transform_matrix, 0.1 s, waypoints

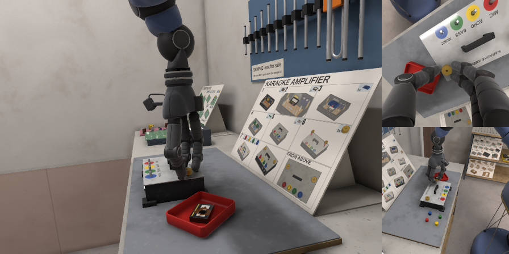R 631 -153 85, 0 0 -100, 74 67 0, 23, tips 0 -23 177, 15 22 179, -15 22 178. Base. Camera 419 -614 252, 45 88 -16, 88 -46 -7
matrix: -0.671 0.742 -0.003 0.631 0.742 0.671 0.002 -0.153 0.004 -0.001 -1.000 0.085; gripper: 0.023; thumb: 0.000 -0.023 0.177; index: 0.015 0.022 0.179; middle: -0.015 0.022 0.178
base: 0.000 0.000 0.000

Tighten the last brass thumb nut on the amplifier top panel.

matrix: -0.967 0.253 -0.006 0.632 0.253 0.967 0.003 -0.154 0.006 0.001 -1.000 0.085; middle: -0.015 0.023 0.178
